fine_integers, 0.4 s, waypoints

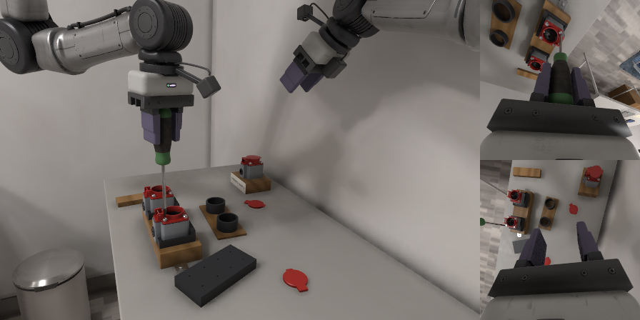R 294 -176 346, 29 60 -74, 91 -42 1, 50. L 86 20 254, 2 6 -100, -91 42 1, 29. Base. Camera -353 -271 372, 91 30 -30, 33 -94 4
29390,-17568,34602,-22124,-14122,-8511,4981,8597,1988,25402,-16639,26075,572,2876,0,0,0

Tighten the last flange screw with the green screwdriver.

29362,-17574,34594,-22128,-14123,-8514,4981,8431,1886,25375,-26947,15494,877,0,-8,-21,1
